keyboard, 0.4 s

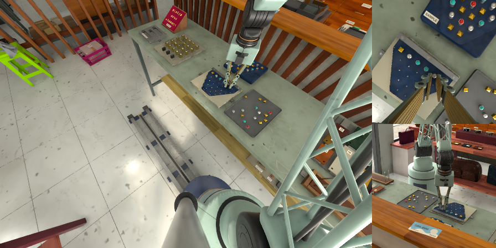R 257 551 550, 0 100 0, 93 0 -37, 14. Camera 1457, 0 89 45, 100 0 0

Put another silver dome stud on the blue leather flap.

> f6 x14
